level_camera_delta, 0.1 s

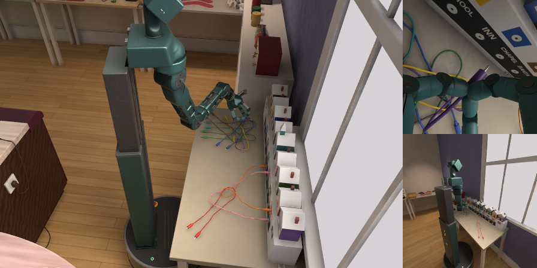R 272 1171 1421, 60 74 -31, -7 -34 -94, 1, tips 0 -10 137, 5 3 134, -9 5 138. Base. Camera 1309, 1 67 74, 100 -2 0

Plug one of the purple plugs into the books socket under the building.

R490494459506516509499t500508494i494496496m512493491 B500500500
